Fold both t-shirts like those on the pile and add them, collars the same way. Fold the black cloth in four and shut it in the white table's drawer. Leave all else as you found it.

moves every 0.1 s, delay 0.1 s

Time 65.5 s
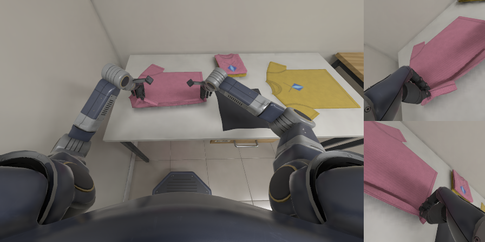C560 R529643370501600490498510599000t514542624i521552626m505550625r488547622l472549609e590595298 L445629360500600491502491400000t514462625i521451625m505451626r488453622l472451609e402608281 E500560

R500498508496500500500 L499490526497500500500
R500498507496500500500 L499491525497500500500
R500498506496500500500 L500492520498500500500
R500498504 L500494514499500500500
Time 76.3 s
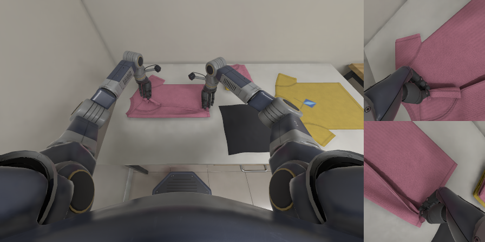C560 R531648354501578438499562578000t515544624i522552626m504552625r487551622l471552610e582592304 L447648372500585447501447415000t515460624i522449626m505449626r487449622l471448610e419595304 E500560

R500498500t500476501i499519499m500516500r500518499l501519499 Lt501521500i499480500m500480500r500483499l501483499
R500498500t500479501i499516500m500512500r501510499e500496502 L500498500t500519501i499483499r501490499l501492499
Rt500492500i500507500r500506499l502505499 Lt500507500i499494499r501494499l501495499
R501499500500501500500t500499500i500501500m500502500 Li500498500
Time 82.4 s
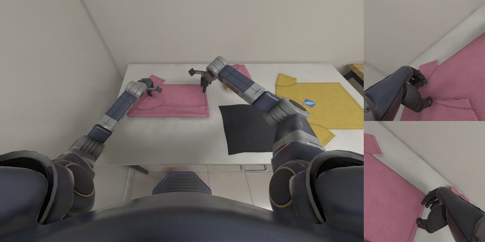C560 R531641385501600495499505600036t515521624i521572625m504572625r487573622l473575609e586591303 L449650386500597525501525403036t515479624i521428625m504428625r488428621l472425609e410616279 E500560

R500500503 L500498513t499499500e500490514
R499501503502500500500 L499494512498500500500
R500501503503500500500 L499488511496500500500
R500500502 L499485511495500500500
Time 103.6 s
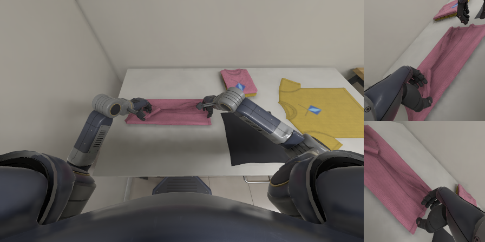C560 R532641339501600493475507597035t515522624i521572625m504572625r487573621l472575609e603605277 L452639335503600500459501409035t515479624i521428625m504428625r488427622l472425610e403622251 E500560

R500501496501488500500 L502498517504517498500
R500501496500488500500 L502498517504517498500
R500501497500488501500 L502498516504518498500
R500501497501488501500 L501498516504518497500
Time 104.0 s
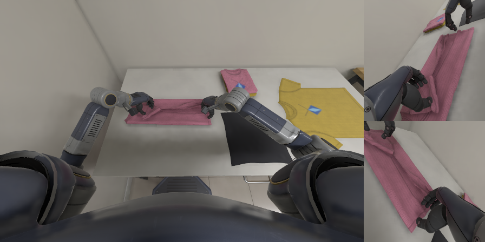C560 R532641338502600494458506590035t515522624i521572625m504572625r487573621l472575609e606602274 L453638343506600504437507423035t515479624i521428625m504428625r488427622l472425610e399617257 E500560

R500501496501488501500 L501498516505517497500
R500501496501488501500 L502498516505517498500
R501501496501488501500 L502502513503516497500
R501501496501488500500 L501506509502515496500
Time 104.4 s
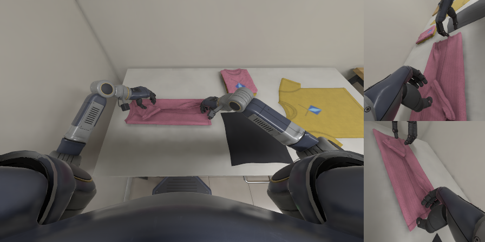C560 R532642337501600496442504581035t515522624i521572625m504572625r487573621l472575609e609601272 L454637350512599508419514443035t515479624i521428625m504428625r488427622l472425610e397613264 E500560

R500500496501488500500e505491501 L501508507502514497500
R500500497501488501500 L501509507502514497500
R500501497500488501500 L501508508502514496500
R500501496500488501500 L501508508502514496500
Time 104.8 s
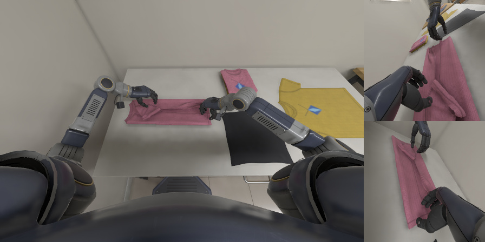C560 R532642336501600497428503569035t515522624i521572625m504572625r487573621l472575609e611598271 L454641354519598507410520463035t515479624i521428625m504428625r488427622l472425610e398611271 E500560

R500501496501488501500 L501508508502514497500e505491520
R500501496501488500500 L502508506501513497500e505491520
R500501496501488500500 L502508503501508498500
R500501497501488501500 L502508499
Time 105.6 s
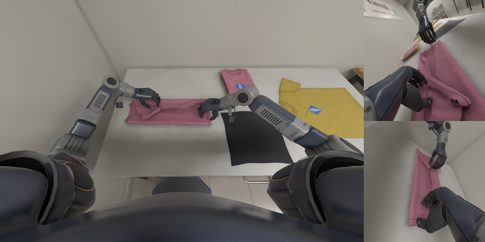C560 R532643333500600500408500538035t515522624i521572625m504572625r487573621l472575609e612596272 L456649356525597505405526483035t515479624i521428625m504428625r488427622l472425610e402610278 E500560

L509500491
L509499490
R500499499500500500500 L509499490
L509500491
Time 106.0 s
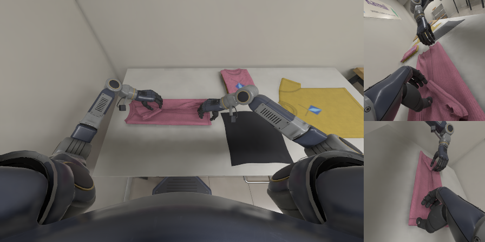C560 R532644333500600500406500534035t515522624i521572625m504572625r487573621l472575609e611596272 L460649353525597505405526482035t515479624i521428625m504428625r488427622l472425610e402612276 E500560

L509500491
L509499491
L509499490
L509500490e499501496
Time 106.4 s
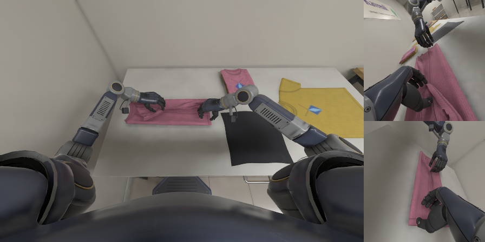C560 R532643333500600500406500534035t515522624i521572625m504572625r487573621l472575609e611596272 L464649349525597505405526482035t515479624i521428625m504428625r488427622l472425610e403614273 E500560

L509500490
L508499491
L509499491
L509500491
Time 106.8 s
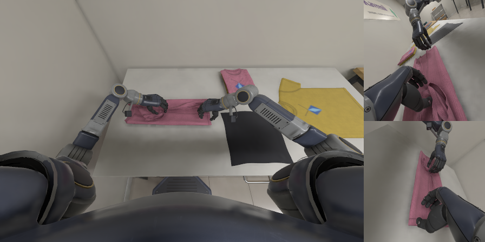C560 R532644333500600500406500534035t515522624i521572625m504572625r487573621l472575609e611596272 L468649345525597505405526482035t515479624i521428625m504428625r488427622l472425610e403615271 E500560

L509500490
L509498491
L510494496500500501500
L511489500499500503500
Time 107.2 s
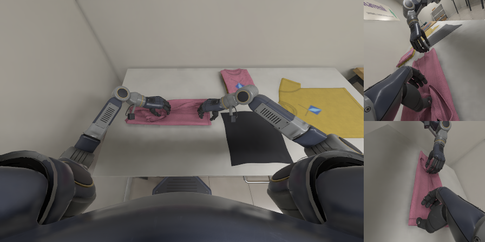C560 R532644333500600500406500534035t515522624i521572625m504572625r487573621l472575609e611596272 L472649342525597505405526482035t515479624i521428625m504428625r488427622l472425610e404617269 E500560

L512485502499500504500
L512485503500500504500
L512485503500500503500
L511486502500500503500
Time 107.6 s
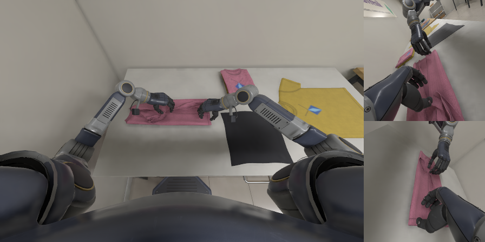C560 R531644333500600500406500534035t515522624i521572625m504572625r487573621l472575609e611596272 L477643343519598504404520482035t515479624i521428625m504428625r488427622l472425610e403614274 E500560

L507492501
L502497500
hold
L499499499500500500500
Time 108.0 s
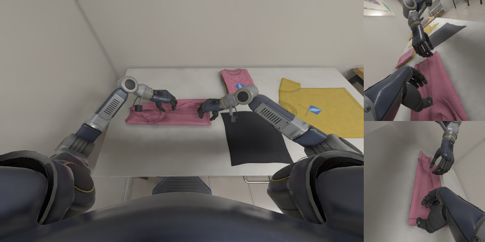C560 R531644333500600500406500534035t515522624i521572625m504572625r487573621l472575609e611596272 L480640344517598504403518482035t515479624i521428625m504428625r488427622l472425610e404611278 E500560

hold
L499500499500499500500
L494499500499497500500
L488498502499493501500e494498495
L482497504499489501500e491498492
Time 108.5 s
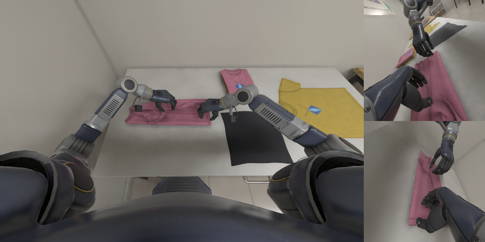C560 R531644333500600500406500534035t515522624i521572625m504572625r487573621l472575609e611596272 L479640344517598503404517480035t515479624i521428625m504428625r488427622l472425610e403611278 E500560

L477497505499486501500
L475497506498484502500
L475496507498484502500
L475496507498484502500
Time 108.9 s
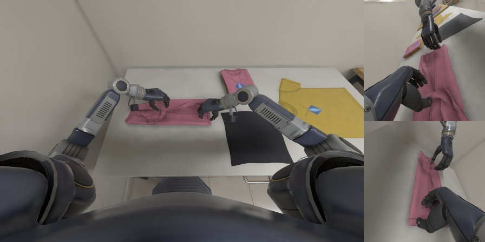C560 R532643333500600500406500534035t515522624i521572625m504572625r487573621l472575609e611596272 L469639347514599504409515461035t515479624i521428625m504428625r488427622l472425610e400611273 E500560

L475497506499484502500
L475497506499484502500
L475497506498485502500e493497493
L475496506498485502500e493495495
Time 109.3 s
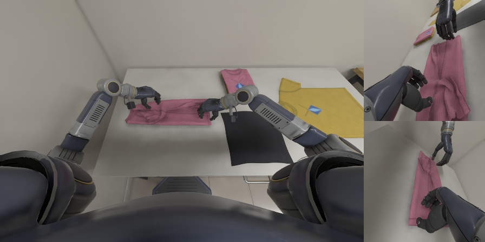C560 R532643333500600500406500534035t515522624i521572625m504572625r487573621l472575609e611596272 L457637350510599505423511437035t515479624i521428625m504428625r488427622l472425610e396611267 E500560

L475496507498484502500
L474496507498484502500
L475497506499484502500
L475497506499484502500
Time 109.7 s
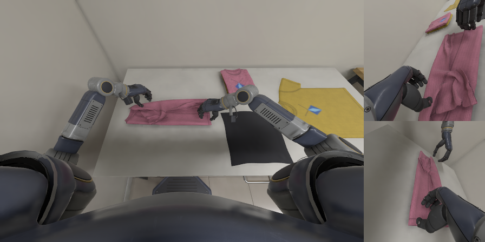C560 R532644333500600500406500534035t515522624i521572625m504572625r487573621l472575609e611596272 L447636353507600503438507422035t515479624i521428625m504428625r488427622l472425610e395611266 E500560

L475496506498485502500
L475496507498485502500
L475496507499484502500e495494501
L475497506499484502500
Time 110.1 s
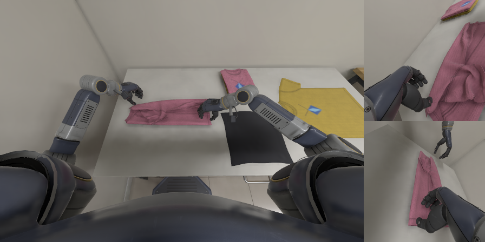C560 R532644333500600500406500534035t515522624i521572625m504572625r487573621l472575609e611596272 L434635357503600502461503408035t515479624i521428625m504428625r488427622l472425610e393609264 E500560

L476497506498485502500
L480497505498488501500
L486497504499491501500
L493498501500495501500
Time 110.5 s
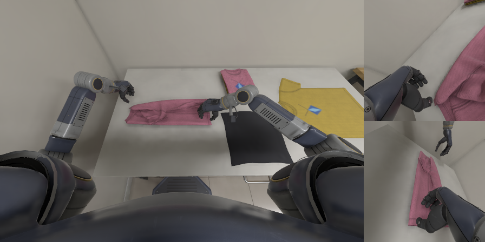C560 R532644333500600500406500534035t515522624i521572625m504572625r487573621l472575609e611596272 L424634360501600500481500402035t515479624i521428625m504428625r488427622l472425610e392608265 E500560

hold
hold
L501500499
hold
hold
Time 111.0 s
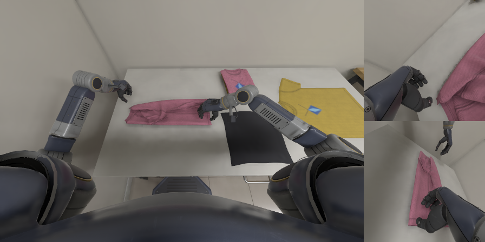C560 R532644333500600500406500534035t515522624i521572625m504572625r487573621l472575609e611596272 L423633360500600500484500401035t515479624i521428625m504428625r488427622l472425610e392608265 E500560

L510501491500497500500
L519503484500493500500
L522504481500492500500
L522504481500492500500
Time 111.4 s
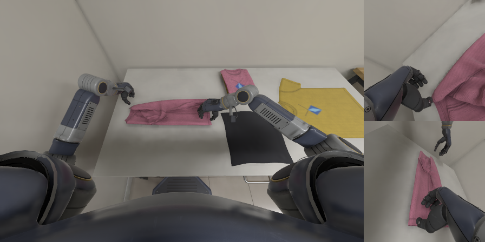C560 R532644333500600500406500534035t515522624i521572625m504572625r487573621l472575609e612596272 L428635356500600500490500400035t515479624i521428625m504428625r488427622l472425610e394611264 E500560

L522504481500492500500e509510496
L522505481500492500500e509509497
L522505481500491501500
L522504481500492501500
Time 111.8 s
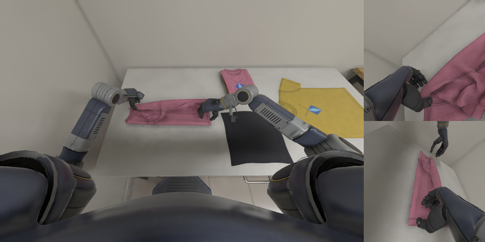C560 R532644333500600500406500534035t515522624i521572626m504572625r487573621l472575609e611596272 L438637348500600500503500400035t515479624i521428625m504428625r488427622l472425610e398616261 E500560

L522504482499492500500
L522505482499492500500
L522505481500492500500
L521505482500492500500
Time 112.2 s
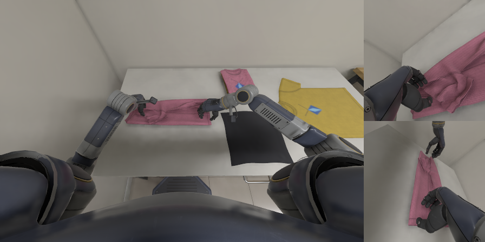C560 R532644333500600500406500534035t515522624i521572625m504572625r487573621l472575609e611596272 L448639340500600500516500401035t515479624i521428625m504428625r488427622l472425610e404621260 E500560

L517507486500494500500e510505501
L512509490500496500500
L509511492500497500500
L508511493499497500500
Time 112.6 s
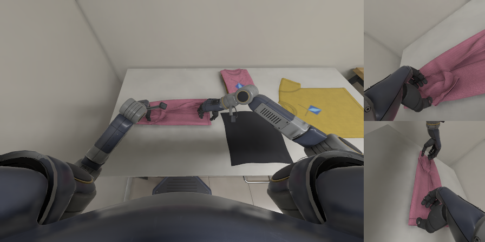C560 R531644333500600500406500534035t515522624i521572625m504572625r487573621l472575609e611596272 L455642335500600500524500403035t515479624i521428625m504428625r488427622l472425610e409624259 E500560

L505509495
L502507498
L500506499
L499506499
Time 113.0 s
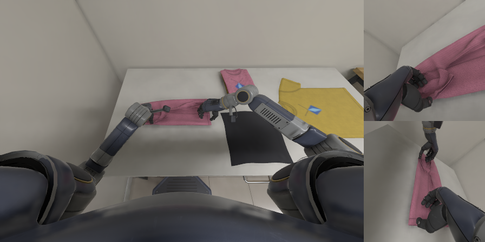C560 R531644333500600500406500534035t515522624i521572625m504572625r487573621l472575609e611596272 L457646333500600499526499404035t515479624i521428625m504428625r488427622l472425610e412626257 E500560

L499505499
L499505499
hold
L500501499
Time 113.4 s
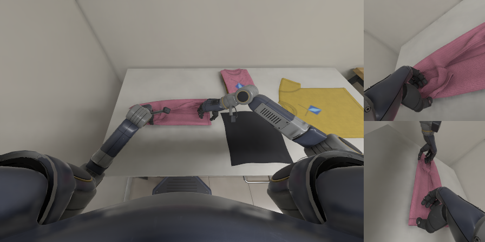C560 R531644333500600500406500534035t515522624i521572625m504572625r487573621l472575609e611596272 L456649333500600499526499404035t515479624i521428625m504428625r488427622l472425610e412626256 E500560

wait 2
Lt500496500i500503501m500504500r500505500l501504500
Lt500495500m500505500
Lt500495500i500504500m500505500r500506500l500505500
Lt500495500i500506500m500505500r500506500l500505500
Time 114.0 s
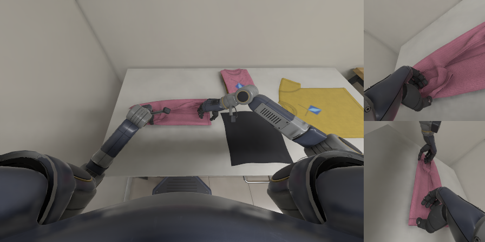C560 R531644333500600500406500534035t515522624i521572625m504572625r487573621l472575609e611596272 L457649333500600499526499403030t515476624i521430626m504431625r488431622l473428610e412627255 E500560

Lt500496500i500506500m500505500r500506500l500505500
Lt500496500i500506500m500505500r500506500l500506500
Lt500496500i500506500m500505500r500506500l500506500
Lt500496500i500506500m500505500r500506500l500506500
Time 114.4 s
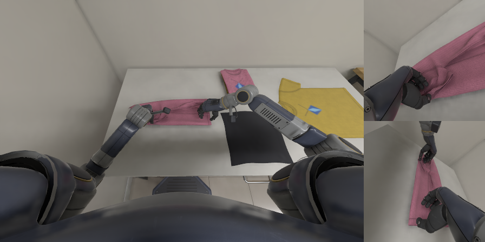C560 R531644333500600500406500534035t515522624i521572625m504572625r487573621l472575609e611596272 L457649333500600499526499403018t515471624i521437626m504437625r488438622l472434610e412627255 E500560

Lt500496500i500506500m500505500r500506500l500506500
Lt500495500i500507500m500506500r500506500l500506500
Lt500495500i500507500m500506500r500506500l500506500
Lt500495500i500507499m500506500r500506499l500506500
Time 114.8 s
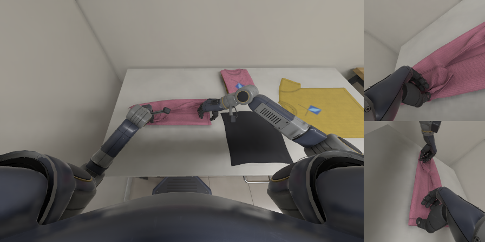C560 R531644333500600500406500534035t515522624i521572625m504572625r487573621l472575609e611596272 L457649333500600499526499403005t515465625i521445626m504444626r488446622l472443610e412627255 E500560

Lt499495500i500507498m500506500r500506499l500506500
Lt499494499m500506499l501505499
Lt500492499m500505499r500502500
hold
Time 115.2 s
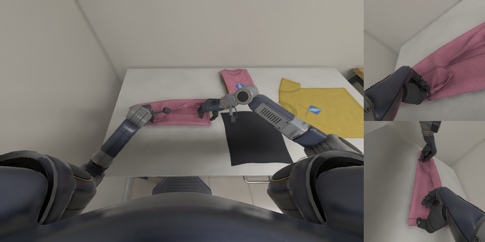C560 R531644333500600500406500534035t515522624i521572625m504572625r487573621l472575609e611596272 L457649333500600499526499403000t514463625i522450625m504450626r488453621l472450609e412627255 E500560

Lt502485495i499507498m501505498
Lt503472487i498513494m501509495
Lt505464480i497519491m501513493
Lt505464481
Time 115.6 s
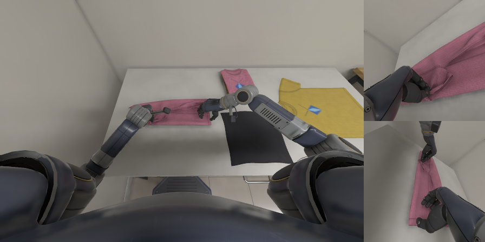C560 R531644333500600500406500534035t515522624i521572625m504572625r487573621l472575609e611596272 L457649333500600499526499403000t515459625i521452625m504450627r487453621l473451609e412627255 E500560

hold
hold
hold
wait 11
L499495501
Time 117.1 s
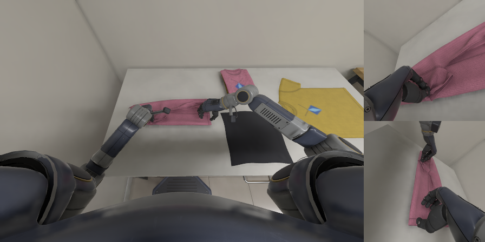C560 R531644333500600500406500534035t515522624i521572625m504572625r487573621l472575609e611596272 L457649333500600499526499403000t516459625i521453625m508450627r487453621l473451609e412627255 E500560

L498489503501501500500
L497487504501502500500
L497488504500502500500
L497488504500502500500
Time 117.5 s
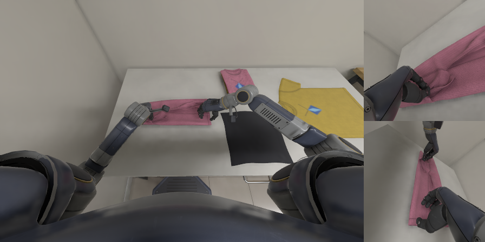C560 R531644333500600500406500534035t515522624i521572625m504572625r487573621l472575609e611596272 L456645335500600500525500403000t516459625i521453625m508450627r487453621l473451609e411626258 E500560

L498488504501503500500
L497487507501503500500
L497486510500503500500
L496486512500503500500e491488518
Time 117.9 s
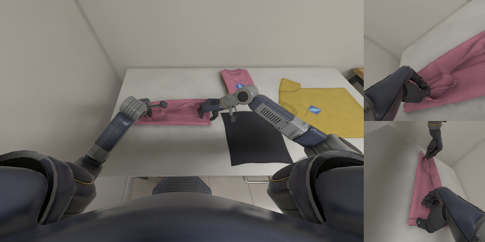C560 R531644333500600500406500534035t515522624i521572625m504572625r487573621l472575609e611596272 L455640337500600501521501402000t516459625i521453625m508450627r487453621l473451609e409624262 E500560

L496487513500503500500
L496486513500503500500
L496487511
L497492506501501500500
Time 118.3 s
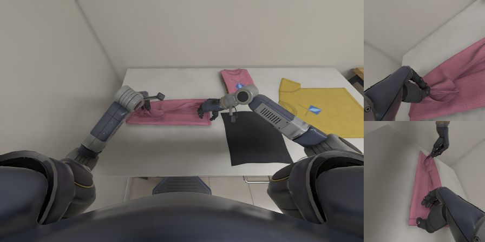C560 R532644333500600500406500534035t515522624i521572625m504572625r487573621l472575609e611596272 L453634343500600500516500401000t516459625i521453625m508450627r487453621l473451609e406619269 E500560

L499497501
hold
hold
hold
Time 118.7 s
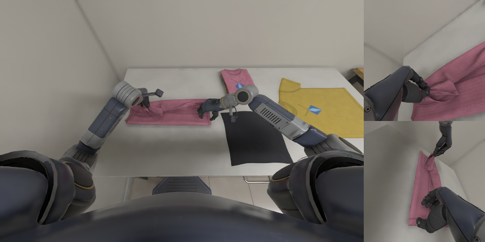C560 R532644333500600500406500534035t515522624i521572625m504572625r487573621l472575609e611596272 L453632345500600501515501401000t516459625i521453625m508450627r487453621l473451609e406617271 E500560

L498494508500501500500
L497488516499502500500
L497485519499503500500
L497485519500503499500
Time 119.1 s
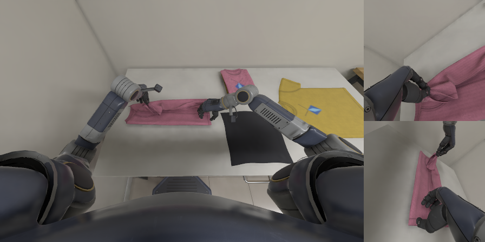C560 R532644333500600500406500534035t515522624i521572625m504572625r487573621l472575609e611596272 L452628351499600500512500401000t516459625i521453625m508450627r488453621l473451609e405613277 E500560

L497485519500502499500
L497485518500502500500
L497485518501503500500e497484516
L497486519501503500500
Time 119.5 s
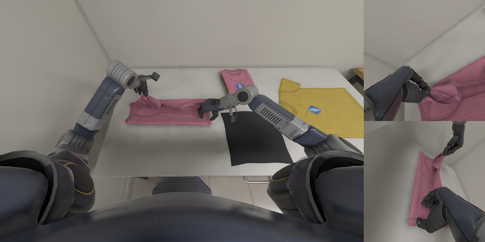C560 R531644333500600500406500534035t515522624i521572625m504572625r487573621l472575609e611596272 L450622360500600500509500400000t516459625i521453625m508450627r488453621l473451609e404607284 E500560

L497491520501502500500
L497495520502503500500
L497497521503503500500
L497497521503503500500
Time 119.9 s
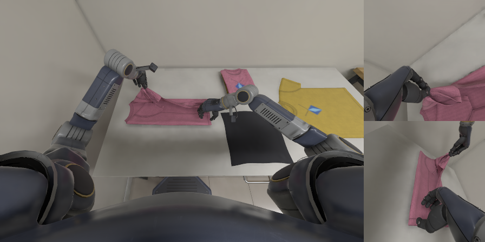C560 R531643333500600500406500534035t515522624i521572625m504572625r487573621l472575609e611596272 L449619368500600501505501400000t516459625i521453625m508450627r488453621l473451609e404604287 E500560

L497498521503503500500
L497499520503503500500
L498502518503501500500e502494506
L500506516503500500500
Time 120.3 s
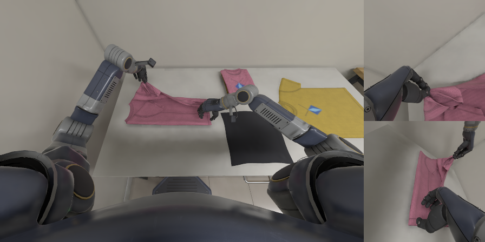C560 R532643333500600500406500534035t515522624i521572625m504572625r487573621l472575609e611596272 L448619378500600505500505400000t516459625i521453625m508450627r488453621l473451609e405601290 E500560

L500508515503500500500
L500508515503500500500
L500507515504500500500
L500508515504500500500
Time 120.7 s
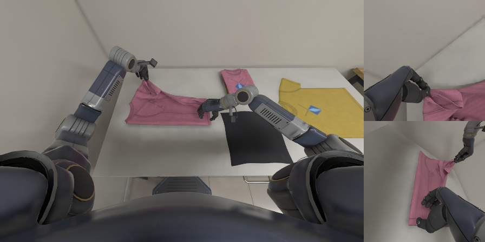C560 R532644333500600500406500534035t515522624i521572625m504572625r487573621l472575609e611596272 L448623385500600509500509400000t516459625i521453625m508450627r488453621l473451609e407601292 E500560

L499508515503500500500
L500507514503500500500
L500504508
hold
